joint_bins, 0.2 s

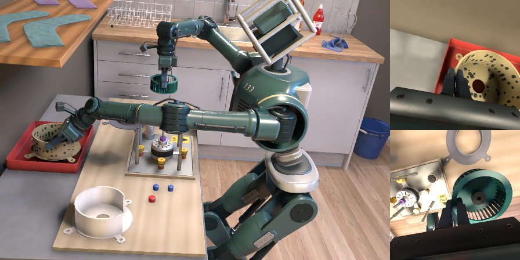R joints 121 46 -100 109 -65 96 -118, 403 -183 224, -1 0 -100, 0 -100 0, 9. L joints 93 8 -111 46 -113 44 -121, 764 104 89, 74 3 -68, 4 -100 0, 7. Torso joints 304. Base. Camera 389 1326 800, -7 -89 -45, -99 3 9

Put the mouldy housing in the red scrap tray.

128 128 128 128 128 128 128 0 120 126 125 124 123 122 133 0 128 128 128 128
